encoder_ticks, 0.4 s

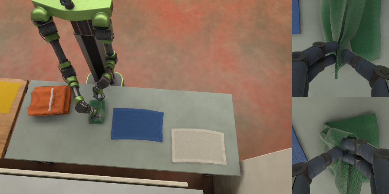R joints -31 42 57 34 -78 120, 615 172 914, 0 0 -100, 0 -100 0, 0, tips 0 -5 141, 12 9 145, -12 8 145. L joints 3 -9 128 41 -99 93, 452 170 923, 34 1 -94, 0 -100 -1, 4, tips 0 9 143, 12 -11 146, -12 -13 146. Torso joints 638. Base. Camera 1124 628 2599, -40 -3 -91, -10 99 2
1694,2522,2696,2437,1166,3412,0,0,-5,141,12,9,145,-12,8,145,2084,1941,3507,2513,925,3109,4,0,9,143,12,-11,146,-12,-13,146,638,0,0,2048

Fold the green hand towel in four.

1678,2547,2666,2434,1181,3421,0,0,10,133,12,-6,138,-12,-7,137,2138,1951,3513,2543,882,3089,0,0,2,141,12,-4,142,-12,-5,143,638,0,0,2048
